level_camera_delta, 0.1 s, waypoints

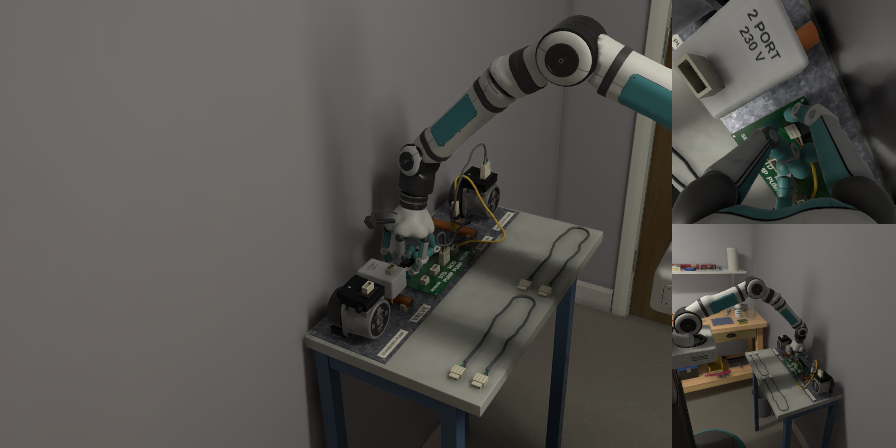R 64 968 1374, -19 96 -20, 47 26 85, 39, tips 0 28 100, 13 -5 147, 16 22 108, -16 22 108, -13 -5 147. Base. Camera 1010, -5 52 85, 100 9 0

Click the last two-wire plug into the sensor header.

R500497500501500498499t500500500i500501500m500500501r500500501l500500499 B500500500
